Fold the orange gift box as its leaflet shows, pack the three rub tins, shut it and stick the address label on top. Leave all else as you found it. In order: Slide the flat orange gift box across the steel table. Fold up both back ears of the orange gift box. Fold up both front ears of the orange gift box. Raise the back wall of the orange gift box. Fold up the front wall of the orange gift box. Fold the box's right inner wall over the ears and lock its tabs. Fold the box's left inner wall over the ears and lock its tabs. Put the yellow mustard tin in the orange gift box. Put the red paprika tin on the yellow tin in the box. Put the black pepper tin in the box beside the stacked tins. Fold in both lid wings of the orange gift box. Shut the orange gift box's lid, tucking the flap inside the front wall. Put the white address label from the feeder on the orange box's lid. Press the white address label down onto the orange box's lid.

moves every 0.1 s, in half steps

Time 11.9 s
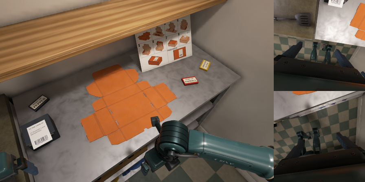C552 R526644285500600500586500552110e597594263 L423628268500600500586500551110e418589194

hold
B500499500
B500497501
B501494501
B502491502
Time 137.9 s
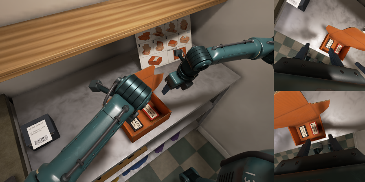C552 R541634356481596520586507550060e625583363 L488618315475593528562493578065e460580239

B504484528
B503488521
B501493513
hold
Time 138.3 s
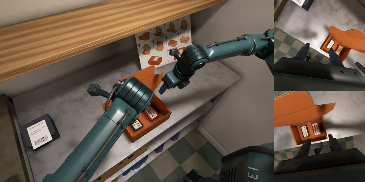C552 R538634357480596519583507555060e621583369 L488618313474593526558493581065e465580234

hold
hold
hold
hold
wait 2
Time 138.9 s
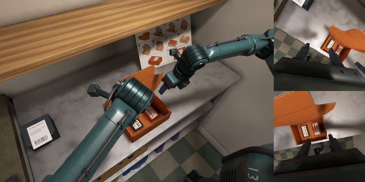C552 R538634357480596519583507555060e621583369 L488618313474593526558493581065e465580234

L501500503500502500500
L502502508501510498500
L500504517502520497500e493524503
L497506525505528496500e491538503
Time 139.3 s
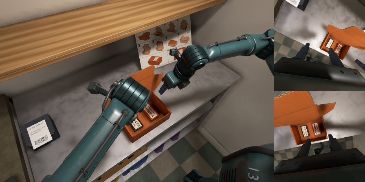C552 R538634357480596519583507555060e621583369 L488619315478593530566492575065e465582234

L496508531505536496500e489546502
L491508535509542497500e490554500
L483508535513546499500e491562496
L474510533513546502500e493564495
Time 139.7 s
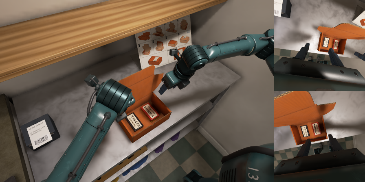C552 R538634357480596519583507555060e621583369 L486620322489591540583487554065e462593234

L467512530515546506500e496562492
Re502500501 L460512526516542509500e497560483
L456514518516536511500e500558483
L455516513515530513500e503554482
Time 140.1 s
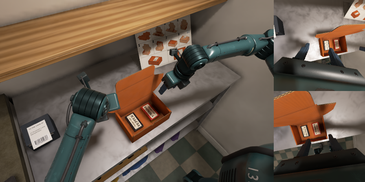C552 R538634357480596519583507555060e621583369 L476623328498585553597488521065e462606232

L458516508512526511500e503542482
L463512504510518510500e503532485
L473508501507512507500e502522490
L486504500504506505500e502510494
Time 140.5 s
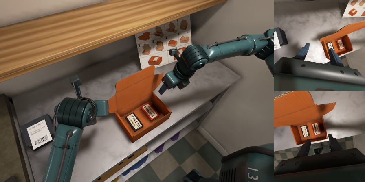C552 R538634357480596519583507555060e621583369 L469625328500581559599494509065e462613229

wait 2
L500500500
hold
R501500503500496500500 L499502502500502500500
R503502514502488501500 L500512510504512501500
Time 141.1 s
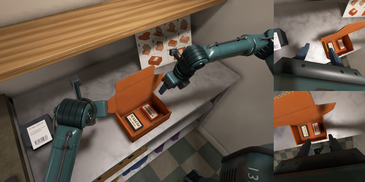C552 R538634357480596519583507555060e621583369 L469626328500581559600494508065e462614228

R505506528502476501496 L501528520509524501489
R507510546503460502500 L500546532514538500500
R508512559505448503500 L499556540517548500481
R510514563505442503500 L498560542519552501500
